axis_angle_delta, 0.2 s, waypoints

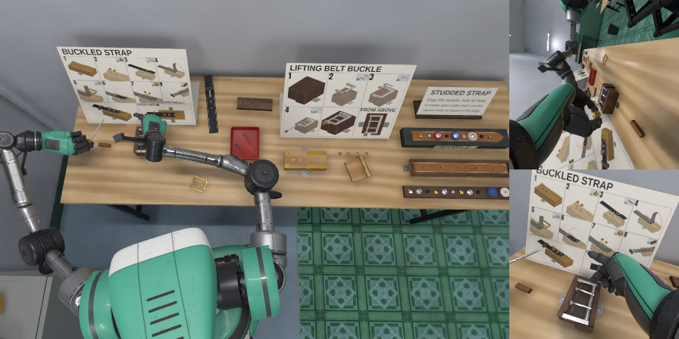R 628 114 101, 18 42 -89, 97 -24 8, 0, tips 54 88 88, 15 60 127, 6 45 87, -11 44 88, -29 46 87. L 601 301 132, 45 -43 -78, 51 84 -17, 3, tips 15 -34 123, 16 -60 124, 6 -45 62, -10 -43 56, -22 -42 51. Base. Camera 121 -187 1149, 28 -5 -96, -16 -99 1

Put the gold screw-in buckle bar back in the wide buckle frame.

right position: 0.0 0.0 0.0; thumb: -3.0 -4.1 -0.7; index: 0.0 -0.6 -0.1; middle: 0.0 -0.2 -1.0; ring: 0.1 -0.5 -1.7; little: 0.6 -0.8 -2.4
left position: 0.0 0.0 0.0; gripper: 0.0; thumb: 0.1 -1.3 -0.5; index: 0.2 1.3 -0.5; middle: 0.0 0.0 0.1; ring: 0.0 0.0 0.0; little: 0.0 0.0 0.0
base: 0.0 0.0 0.0
